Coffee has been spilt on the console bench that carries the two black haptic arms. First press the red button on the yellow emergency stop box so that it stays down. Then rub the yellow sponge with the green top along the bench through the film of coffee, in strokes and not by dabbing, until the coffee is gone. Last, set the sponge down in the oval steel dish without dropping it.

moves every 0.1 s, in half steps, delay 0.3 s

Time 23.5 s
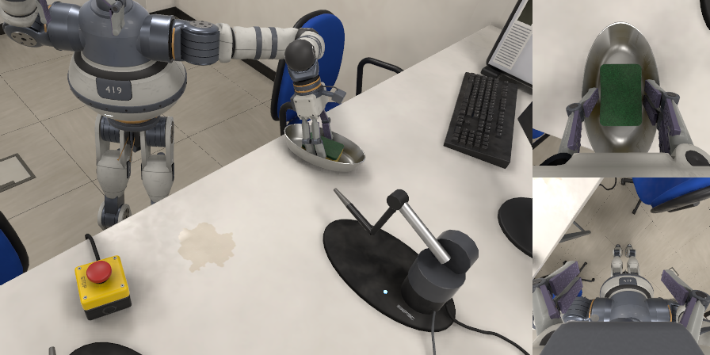C545 R426601441500600500400500503120e380578477 L556668452539590480455500411072e546641526

L503432500497500494509
L503412500495500487500
L501398499491500478528e503468476
L501396499486500474500e500452492
L501406499486500471535e496448502
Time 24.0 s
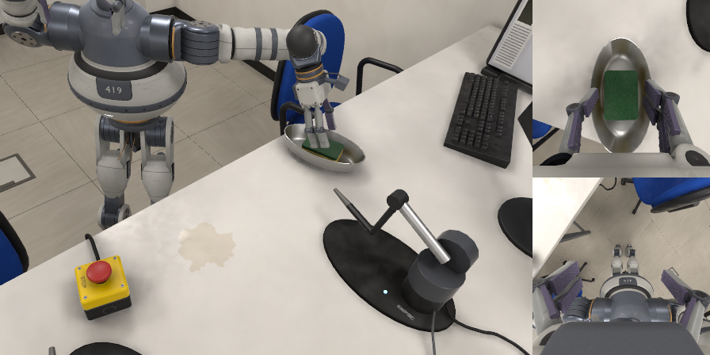C545 R426601441500600500400500503120e380578477 L557660452540589479454499411072e546640523

L503422497486500471500e496462504
L503444497488500472500e497480503
L503464497488500481500
hold
hold
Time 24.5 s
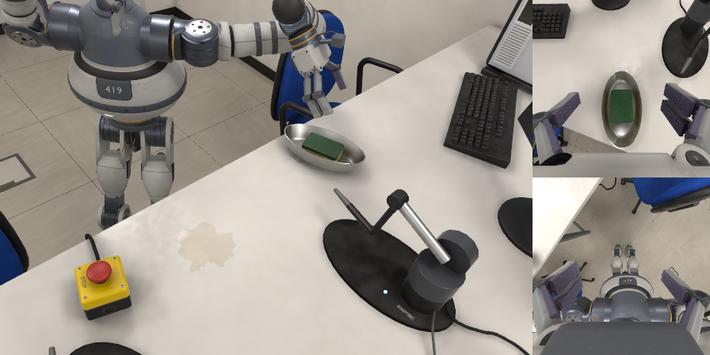C545 R426601441500600500400500503120e380578476 L557635452559575470454500411120e546631520

hold
L500500500
hold
hold
hold
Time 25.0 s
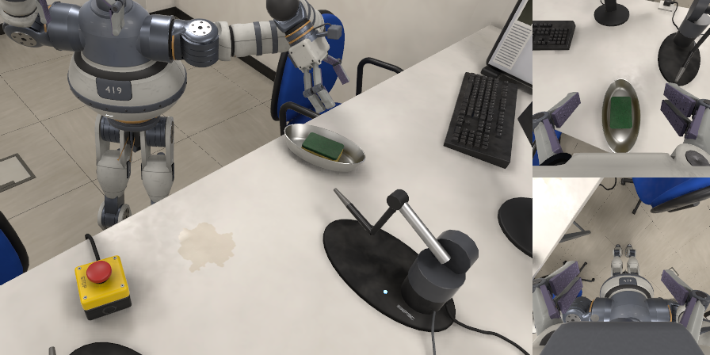C545 R426601441500600500400500503120e380578477 L557632452563570467454499411120e546630521

hold
hold
hold
hold
hold
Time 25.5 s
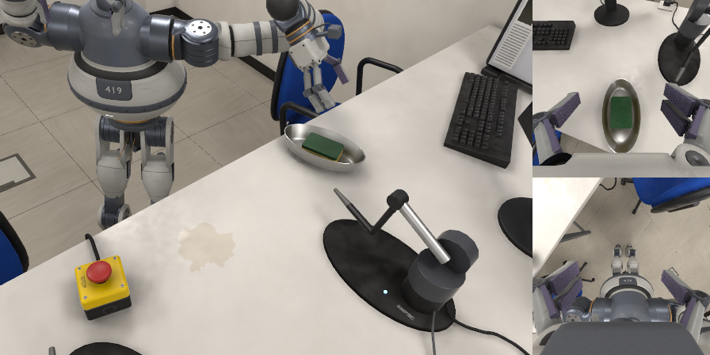C545 R426601441500600500400500503120e380578477 L557632452563570467454499411120e546630521

hold
hold
hold
hold
hold
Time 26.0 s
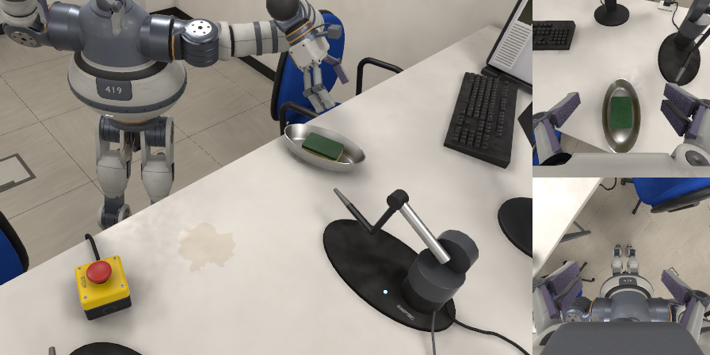C545 R426601441500600500400500503120e380578477 L557632452563570467454499411120e546630521

hold
hold
